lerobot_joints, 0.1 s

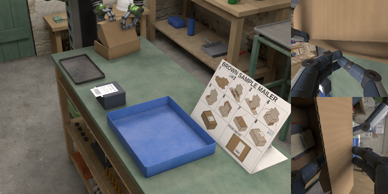R joints -35 -18 124 -10 -82 22, 465 -36 1027, 89 19 -41, 40 8 91, 46, tips 0 -32 146, 12 31 147, -12 32 146. L joints -13 11 101 1 -106 -78, 526 24 1017, 6 -68 -73, 7 74 -67, 0, tips 0 5 143, 12 -3 146, -12 -3 146. Torso joints 753. Base. Camera 2448 -838 1878, -75 39 -54, 46 89 0
{"right_j1.pos": -34.9, "right_j2.pos": -17.7, "right_j3.pos": 123.6, "right_j4.pos": -9.8, "right_j5.pos": -82.2, "right_j6.pos": 22.5, "right_grip.pos": 37, "right_thumb_x.pos": 0.0, "right_thumb_y.pos": -32.0, "right_thumb_z.pos": 145.6, "right_index_x.pos": 11.5, "right_index_y.pos": 31.1, "right_index_z.pos": 146.5, "right_middle_x.pos": -11.5, "right_middle_y.pos": 31.5, "right_middle_z.pos": 146.3, "left_j1.pos": -12.8, "left_j2.pos": 10.8, "left_j3.pos": 101.4, "left_j4.pos": 1.5, "left_j5.pos": -106.3, "left_j6.pos": -77.7, "left_grip.pos": 0, "left_thumb_x.pos": 0.0, "left_thumb_y.pos": 5.0, "left_thumb_z.pos": 143.4, "left_index_x.pos": 11.5, "left_index_y.pos": -3.3, "left_index_z.pos": 145.8, "left_middle_x.pos": -11.5, "left_middle_y.pos": -2.9, "left_middle_z.pos": 146.2, "t1.pos": 752.9, "forward.pos": 0.0, "left.pos": 0.0, "turn_left.pos": 0.0}

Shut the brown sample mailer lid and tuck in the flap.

{"right_j1.pos": -34.6, "right_j2.pos": -17.1, "right_j3.pos": 122.9, "right_j4.pos": -9.5, "right_j5.pos": -82.8, "right_j6.pos": 22.0, "right_grip.pos": 24, "right_thumb_x.pos": 0.0, "right_thumb_y.pos": -31.1, "right_thumb_z.pos": 145.5, "right_index_x.pos": 11.5, "right_index_y.pos": 24.6, "right_index_z.pos": 146.3, "right_middle_x.pos": -11.5, "right_middle_y.pos": 24.1, "right_middle_z.pos": 145.5, "left_j1.pos": -12.7, "left_j2.pos": 11.0, "left_j3.pos": 101.2, "left_j4.pos": 1.5, "left_j5.pos": -106.3, "left_j6.pos": -77.7, "left_grip.pos": 0, "left_thumb_x.pos": 0.0, "left_thumb_y.pos": 5.3, "left_thumb_z.pos": 144.1, "left_index_x.pos": 11.5, "left_index_y.pos": -2.9, "left_index_z.pos": 145.7, "left_middle_x.pos": -11.5, "left_middle_y.pos": -2.9, "left_middle_z.pos": 146.2, "t1.pos": 752.5, "forward.pos": 0.0, "left.pos": 0.0, "turn_left.pos": 0.0}
